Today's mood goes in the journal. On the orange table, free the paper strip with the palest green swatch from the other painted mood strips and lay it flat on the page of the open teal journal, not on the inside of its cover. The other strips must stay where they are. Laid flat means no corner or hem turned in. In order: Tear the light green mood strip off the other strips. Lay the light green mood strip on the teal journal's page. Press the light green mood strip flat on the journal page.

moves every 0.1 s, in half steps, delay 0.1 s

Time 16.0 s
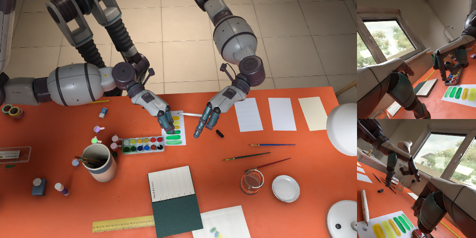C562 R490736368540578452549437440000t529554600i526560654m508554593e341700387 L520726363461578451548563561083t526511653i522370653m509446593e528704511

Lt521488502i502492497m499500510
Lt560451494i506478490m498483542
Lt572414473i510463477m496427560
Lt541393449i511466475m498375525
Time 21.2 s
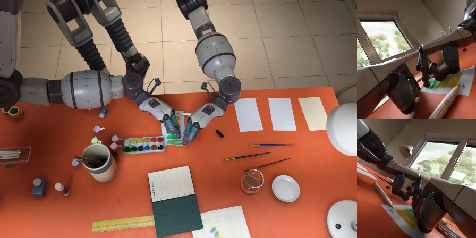C562 R496748369546569444543427447000t530555600i526561654m508554593e347708395 L504749361457573447546568557000t530445600i526440653m508446593e512714509

L511506495i501505498
Ri501492497 L512506497
L514506497i501506498
L514506497i501508497
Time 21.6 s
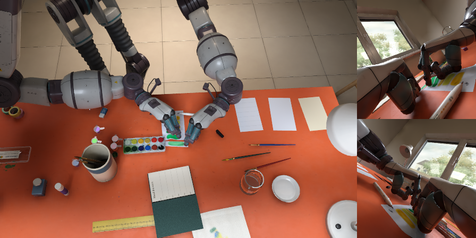C562 R496748369546569444543427447000t530555600i526560654m508554593e347708395 L506749361457573447545568557000t530445600i526440653m508446593e513713507

Rt499500500i501492497 L516506497i501509496
L516508497
L521508497i502509497
L522506496
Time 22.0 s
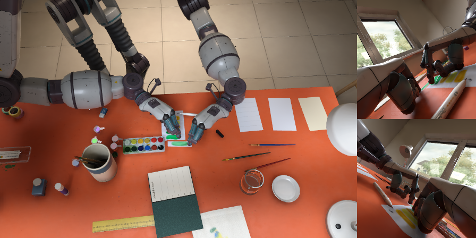C562 R496748369546568443543427447000t529555600i526560654m508554593e347708395 L509748360457573447546568557000t530445600i526443652m508446593e514712506

L524504495i502510496
L523506493i501508496
L520506495i500507496
Rt501501500 L512506497
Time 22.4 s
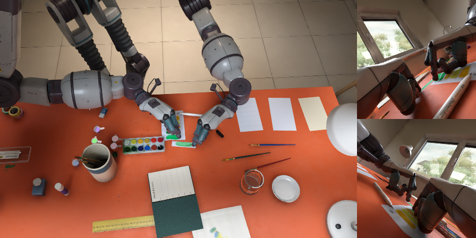C562 R496748369546568443543427447000t529555600i526560654m508554593e347708395 L513748359457573447546568557000t529447600i527443653m508446593e515711504

Ri501492496
Li501506497
Ri502490496
R500510500
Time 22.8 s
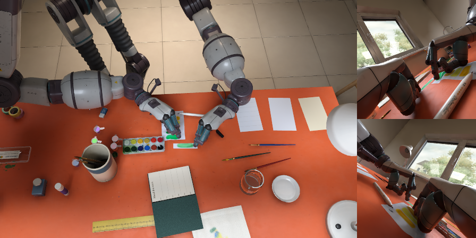C562 R496748369546568443543427447000t530555600i526559653m508554593e347708395 L514748359457573447546568557000t530447600i526443653m508446593e516711503

Ri502490496 Li501505497
Rt500499500i502488495
Ri502487494 Li500505498
Ri502487494 Li500504498
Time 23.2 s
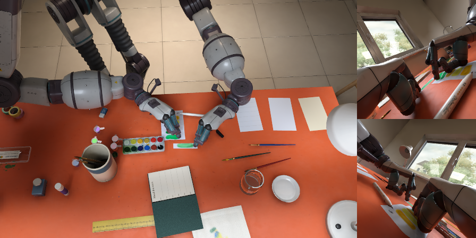C562 R496748369546568443543427447000t530555600i526558653m508554593e347708395 L514748359457573447546568557000t530447600i526443653m508446593e516711503

Ri503486494
hold
Li500503498
Ri502488494
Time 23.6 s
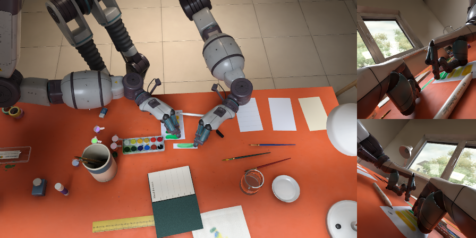C562 R496748369546568443542426447000t530554600i526556652m508554593e347708395 L514748359457573447546568557000t530447600i526443653m508446593e516711503

Li500503499
Li500502499
Ri496491495
Li500502499
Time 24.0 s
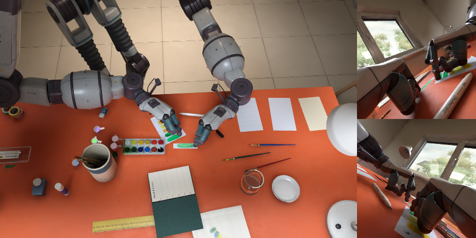C562 R496748369547568443542426447000t530554600i534553651m508554593e347708395 L514748359457573447546568557000t530447600i526442653m508446593e516711503

Ri495491495 Li499501499
Ri497488494
Ri497490495 Li499500500
Ri500489495
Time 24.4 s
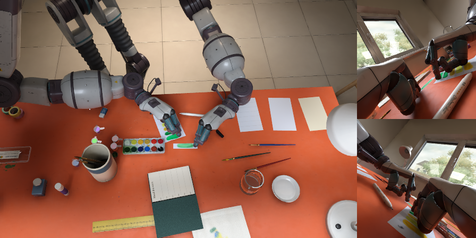C562 R496748370547568443542426447000t530554600i527553651m508554593e347708395 L514748359457573447546568557000t530447600i526442653m508446593e516711503

Ri504487494
hold
Ri503490495
Ri502491495
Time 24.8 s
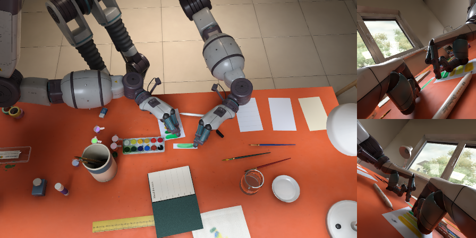C562 R496748370547568443542427447000t530553600i527553651m508554593e347708395 L514748359457573447546568557000t530446600i526440654m508446593e516711503

hold
Ri501493497
hold
hold
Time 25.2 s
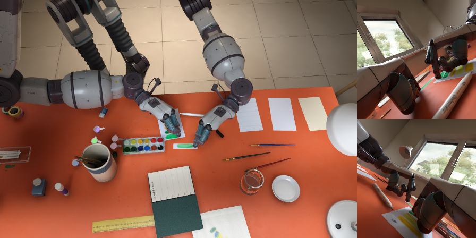C562 R496748370547568443542427447000t530554600i527553651m508554593e347708395 L514748359457573447546568557000t530446600i526440654m508446593e516711503

Ri501493496
hold
hold
hold
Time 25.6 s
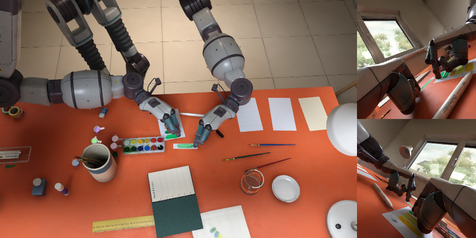C562 R496748370547568443542427447000t530554600i527554651m508554593e347708395 L514748359457573447546568557000t530446600i526440654m508446593e516711503

hold
Ri501492496
hold
Ri502491496
hold
Ri502490496
hold
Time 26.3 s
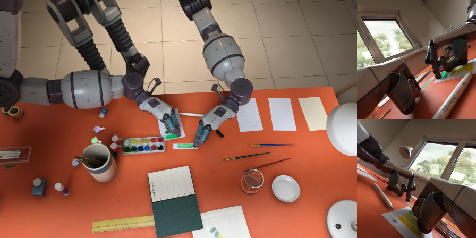C562 R496748370547568443542427447000t530554600i527553651m508554593e347708395 L514748359457573447546568557000t530446600i526440654m508446593e516711503

hold
Ri502491495
hold
Ri502492496
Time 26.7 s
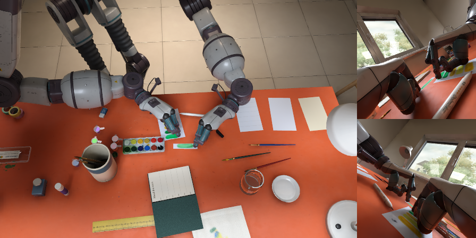C562 R496748370547568443542427447000t530554600i527553651m508554593e347708395 L514748359457573447546568557000t530446600i526440654m508446593e516711503

hold
Ri501491496
Ri499488494 Li500502499
Ri499490495
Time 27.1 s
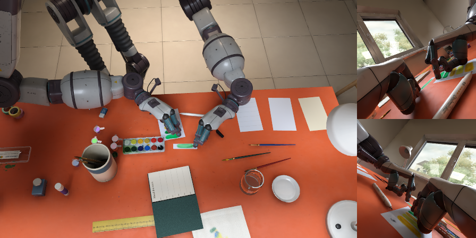C562 R496748370547568443542427447000t530554600i528553651m508554593e347708395 L514748359458573447546568557000t530446600i526440654m508446593e516711503

Ri502491496
Ri502492496
Li499501500
hold
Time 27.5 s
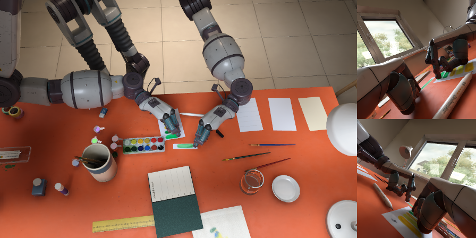C562 R496748370547568443542427447000t530554600i527553651m508554593e347708395 L514748359457573447546568557000t530446600i526441653m508446593e516711503

hold
Li500502499
Li500503499
Li500504499
hold
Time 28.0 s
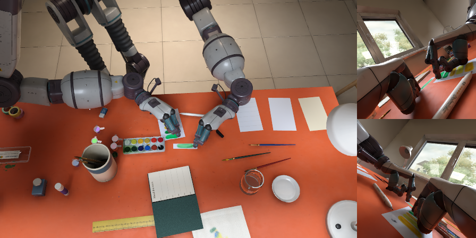C562 R496748370547568443542427447000t530554600i527553651m508554593e347708395 L514749359457573447546568557000t530445600i526440654m508446593e516711503

Li500503499
hold
hold
hold
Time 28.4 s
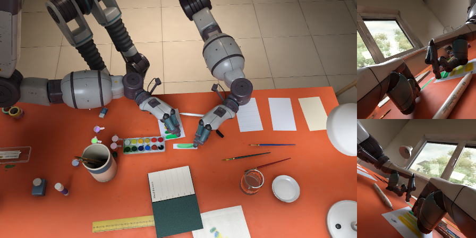C562 R496748370547568443542427447000t530554600i527553651m508554593e347708395 L514748359457573447546568557000t530446600i526440654m508446593e516711503

hold
hold
hold
hold
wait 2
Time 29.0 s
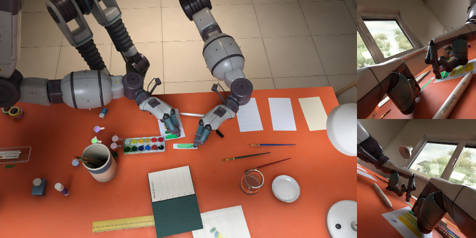C562 R496748370547568443542427447000t530554600i527553651m508554593e347708395 L514748359457573447546568557000t530446600i526440654m508446593e516711503

hold
Ri502491496
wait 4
Ri502492496
hold
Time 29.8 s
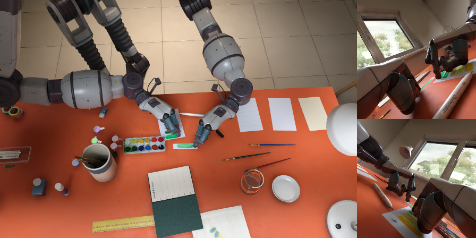C562 R496748370547568443542427447000t530554600i527553651m508554593e347708395 L514748359457573447546568557000t530446600i526440654m508446593e516711503

hold
Ri499489495
Ri497492496
Ri499490495
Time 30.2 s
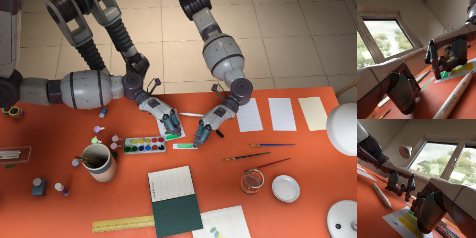C562 R496748369547568443542427447000t530554600i530553651m508554593e347708395 L514748359458573447546568557000t530446600i526440654m508446593e516711503

Ri503489494
Ri502489495
Ri501493496
hold
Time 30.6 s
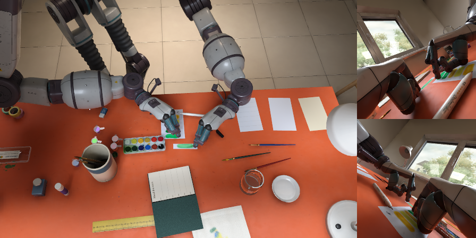C562 R496748369547568443542426447000t530554600i527554651m508554593e347708395 L514748359457573447546568557000t530446600i526440654m508446593e516711503

hold
hold
hold
hold
Ri501491496
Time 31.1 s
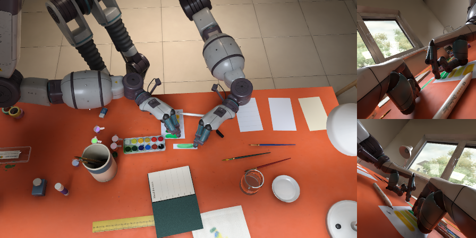C562 R496748369547568443543427447000t530554600i527555651m508554593e347708395 L514748359457573447546568557000t530446600i526440654m508446593e516711503

hold
Ri502490495 Li500503499
Ri502489495
hold
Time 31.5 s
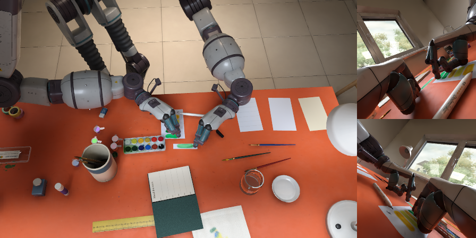C562 R496748369547568443542426447000t530554600i527555651m508554593e347708395 L514748359457573447546568557000t530446600i526440654m508446593e516711503

hold
Ri502487494
hold
Ri502490495
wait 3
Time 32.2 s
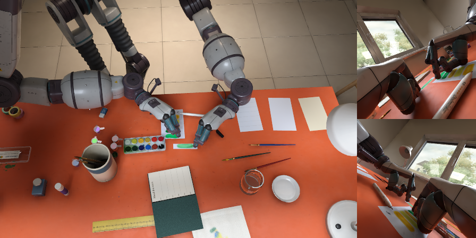C562 R496748369547568443542426447000t530554600i527554651m508554593e347708395 L514748359457573447546568557000t530446600i526440654m508446593e516711503

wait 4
Li500504499
hold
R499510498
R499504498503500505500
R501496493506500508500 Li500504498
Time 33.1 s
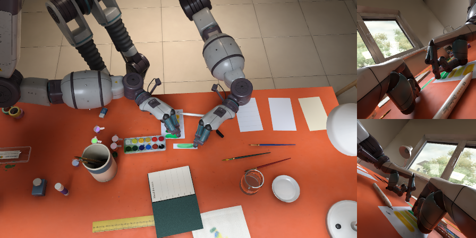C562 R496748369547568443542427447000t530554600i527554651m508554593e347708395 L514748359457573447546568557000t530445600i526440654m508446593e516711503

R501488484509500509500 Li500505498
R504488471510500506500 Li501506498
R505494460507500505500i498503502 Li500504498
R506504462i498510505
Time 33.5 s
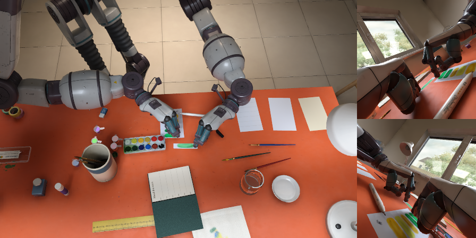C562 R497746366543573447546432443000t530554600i528548648m508554593e347706392 L514748359457573447546568557000t530445600i526442653m508446593e516711503

R504512471i498509504 Li500503499
R501516484i499504501e503494492 Li500501500
R501514493
R502510499 Li500502499
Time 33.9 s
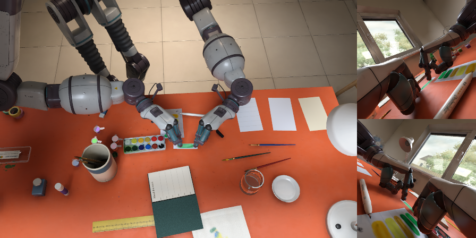C562 R497748360542574448547433442000t530554600i526559653m508554593e348705389 L514748359457573447546568557000t530446600i526441653m508446593e516710503

R501508502i500502501 L498506501
R505508502 L496506500
R509506500 L490506498i500501500
R512506501i500499500 L488506497
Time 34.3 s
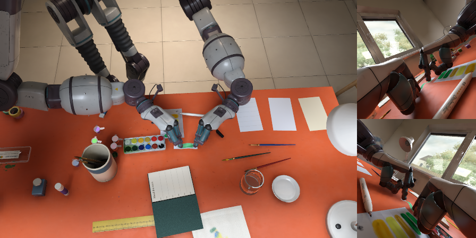C562 R498748360542574448547433443000t530554600i526561654m508554593e349705389 L514748359458573447546568557000t530446600i526441653m508446593e515710503

R512506501 L488506499
R512506501i500498499 L488506499
R511504499i500497499 L488506499
R511504499 L490504498
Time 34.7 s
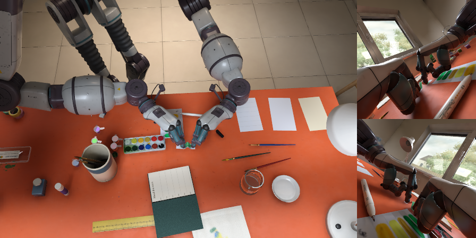C562 R500748360542574448547433443000t530554600i525562654m508554593e351706390 L512748359458573447546568557000t530446600i526440654m508446593e515711504

R509504500i500499500 L490504498
R507504501i500496499 L493502499
R504502500 L493502499
R504498500 L496498500e506498504
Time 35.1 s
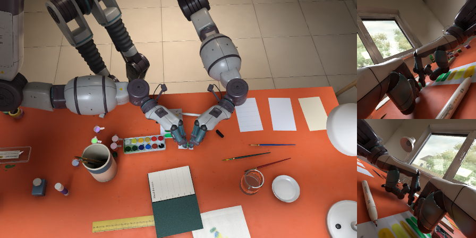C562 R502748360542574448547433443000t530554600i525562654m508554593e352706390 L510748359458573447546568557000t530446600i526440654m508446593e514712504

R503494501i501496499 L496494500
R502488499 L500486500
R500482500i500499500 L500480500i500501500
R500474500i500501500 L500474500i500499500
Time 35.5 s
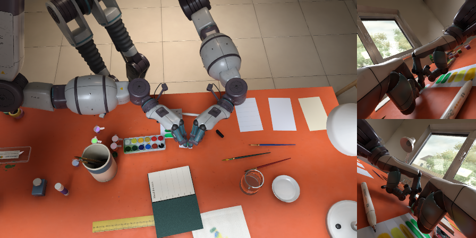C562 R502747360542574448547433442000t530554600i526559653m508554593e353706390 L510747359458573447546568557000t530446600i526441653m508446593e515711505

R501470502e497490486 L500470500
R500468500i500499500 L500466500i500501500
R500468500i500499500 L500466500i500501500
R500472500i500499500 L498472501i500501500
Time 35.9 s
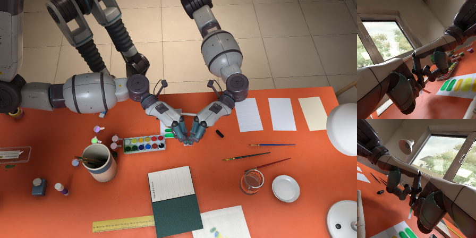C562 R502741360542574448547433443000t530554600i526559653m508554593e352705387 L510741359458573447546568557000t530445600i526440653m508446593e517710506

R500478500i500501500 L500480500
R500488500 L500490500i500501500
hold
Ri500501501
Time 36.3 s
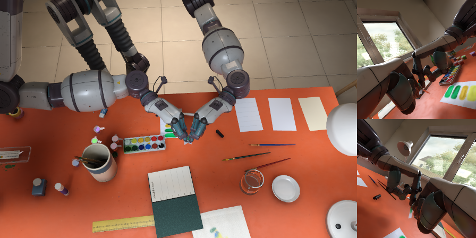C562 R502736360542574448547433442000t530554600i526559653m508554593e352704386 L510736359458573447546568557000t530445600i526440654m508446593e518710507

hold
Ri500501500
hold
Ri500499500
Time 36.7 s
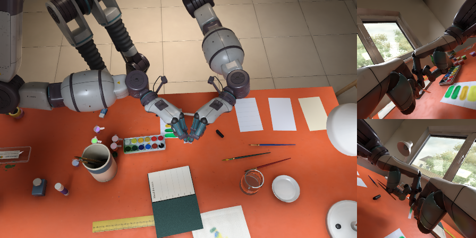C562 R502736360542574448547433442000t530554600i526560653m508554593e352704386 L510736359458573447546568557000t530446600i526440654m508446593e518710507

R497500490i499500500 L495500489
R490498476500502500500i500499500 L490498474500502500500
R480494454500504500500i500499500e486480480 L482494453500504500500
R472494438500506500500e479472475 L473494435500506500500
